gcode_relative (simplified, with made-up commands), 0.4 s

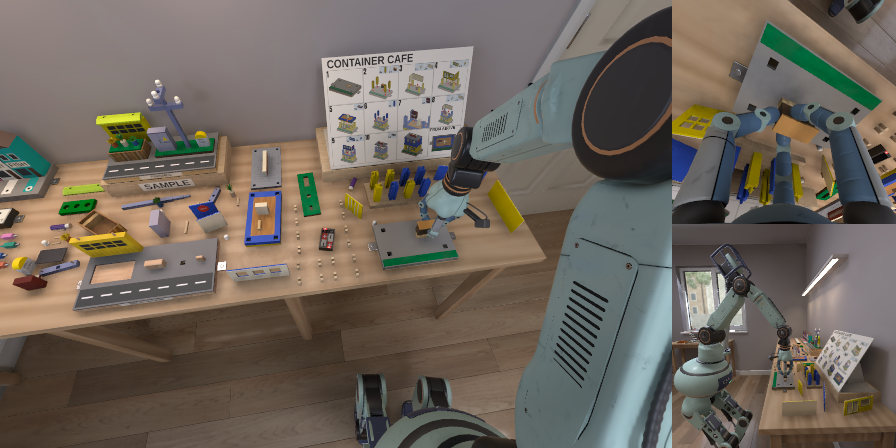R 446 -15 831, -2 4 -100, -18 98 5, 17, tips 0 -14 145, 16 8 146, -15 8 146. Base. Camera 45 213 1448, 54 2 -84, 4 -100 0

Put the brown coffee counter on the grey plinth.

G91 G1 X0.3 Y-0.1 Z-8.6 A-0.8 B0.5 C-0.8 S1.2
M100 (index) -0.9 0.7 -0.7
